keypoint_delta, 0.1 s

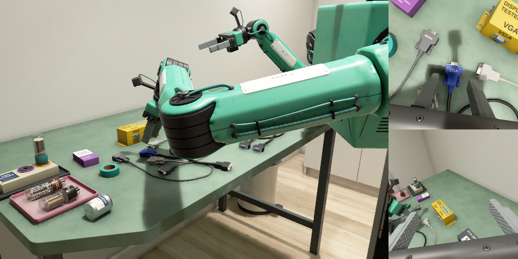R 47 110 1262, -91 29 -29, -30 1 95, 110. L -132 339 941, -37 92 14, 37 1 93, 45. Camera 405, 0 32 95, 100 0 0

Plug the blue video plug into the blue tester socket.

R500500500500500500500500500 L493518503500500499502500498
